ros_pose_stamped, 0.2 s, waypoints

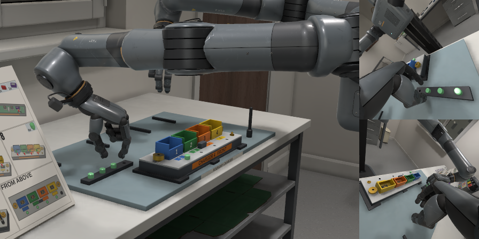R 621 -51 157, 1 1 -100, -35 94 1, 26, tips 17 26 123, 25 68 125, 6 68 124, -13 40 67. L 587 239 59, 1 -19 -98, 84 53 -10, 11, tips 17 -27 124, 25 -65 125, 6 -44 75, -13 -40 66. Base. Camera -140 1297 476, 45 -85 -26, -88 -48 4
right_pose: {position: {x: 0.6207, y: -0.0510, z: 0.1572}, orientation: {x: -0.176, y: 0.984, z: 0.004, w: 0.005}}
right_gripper: {position: 0.0257}
right_thumb: {thumb_x: 0.0168, thumb_y: 0.0257, thumb_z: 0.1233}
right_index: {index_x: 0.0254, index_y: 0.0678, index_z: 0.1246}
right_middle: {middle_x: 0.0056, middle_y: 0.0680, middle_z: 0.1245}
right_ring: {ring_x: -0.0131, ring_y: 0.0400, ring_z: 0.0668}
left_pose: {position: {x: 0.5868, y: 0.2389, z: 0.0587}, orientation: {x: 0.476, y: 0.874, z: -0.082, w: 0.049}}
left_gripper: {position: 0.0108}
left_thumb: {thumb_x: 0.0171, thumb_y: -0.0273, thumb_z: 0.1238}
left_index: {index_x: 0.0252, index_y: -0.0654, index_z: 0.1247}
left_middle: {middle_x: 0.0056, middle_y: -0.0438, middle_z: 0.0746}
left_ring: {ring_x: -0.0131, ring_y: -0.0404, ring_z: 0.0664}
base: {forward: 0.0000, left: 0.0000, turn_left: 0.000}

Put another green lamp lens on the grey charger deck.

right_pose: {position: {x: 0.6203, y: -0.0505, z: 0.1576}, orientation: {x: -0.176, y: 0.984, z: 0.004, w: 0.005}}
right_gripper: {position: 0.0261}
right_thumb: {thumb_x: 0.0169, thumb_y: 0.0255, thumb_z: 0.1233}
right_index: {index_x: 0.0253, index_y: 0.0680, index_z: 0.1246}
right_middle: {middle_x: 0.0056, middle_y: 0.0685, middle_z: 0.1244}
right_ring: {ring_x: -0.0131, ring_y: 0.0401, ring_z: 0.0664}
left_pose: {position: {x: 0.5870, y: 0.2393, z: 0.0562}, orientation: {x: 0.478, y: 0.873, z: -0.078, w: 0.050}}
left_thumb: {thumb_x: 0.0171, thumb_y: -0.0271, thumb_z: 0.1237}
left_index: {index_x: 0.0249, index_y: -0.0657, index_z: 0.1254}
left_middle: {middle_x: 0.0056, middle_y: -0.0436, middle_z: 0.0742}
left_ring: {ring_x: -0.0132, ring_y: -0.0404, ring_z: 0.0665}
base: {forward: 0.0000, left: 0.0000, turn_left: 0.001}
